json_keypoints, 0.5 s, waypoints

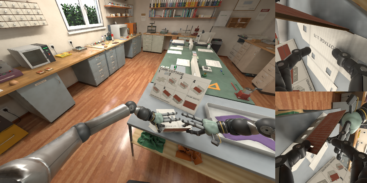R 446 -264 970, 19 80 -57, 12 56 82, 40, tips 0 -30 145, 23 103 129, 0 28 146, -23 103 129. L 511 -163 899, 15 -75 -64, -12 63 -77, 41, tips 0 31 145, 23 -101 130, 0 -28 146, -23 -101 130. Base. Camera 136 7 1498, 76 8 -64, 10 -100 0
{"right": {"points": [423.1, -360.2, 1038.8, 442.0, -281.1, 945.6, 449.3, -247.6, 994.7], "thumb": [0.0, -29.8, 144.8], "index": [23.0, 102.5, 129.0], "middle": [0.0, 27.8, 146.5], "ring": [-23.0, 102.5, 129.0]}, "left": {"points": [492.4, -72.5, 975.9, 507.1, -143.9, 875.9, 514.3, -181.9, 922.5], "thumb": [0.0, 30.7, 145.1], "index": [23.0, -101.3, 130.4], "middle": [0.0, -27.5, 146.4], "ring": [-23.0, -101.3, 130.4]}, "base": [0.0, 0.0, 0.000]}

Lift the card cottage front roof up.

{"right": {"points": [455.6, -366.3, 1046.1, 470.3, -287.0, 952.3, 476.1, -252.8, 1001.3], "thumb": [0.0, -29.8, 145.8], "index": [23.0, 102.7, 128.7], "middle": [0.0, 28.0, 146.9], "ring": [-23.0, 102.7, 128.7]}, "left": {"points": [492.5, -71.3, 964.9, 505.5, -135.6, 856.3, 515.4, -187.3, 919.1], "thumb": [0.0, 51.6, 146.1], "index": [23.0, -103.3, 129.2], "middle": [0.0, -28.1, 146.7], "ring": [-23.0, -103.3, 129.2]}, "base": [-0.1, 0.2, 0.001]}
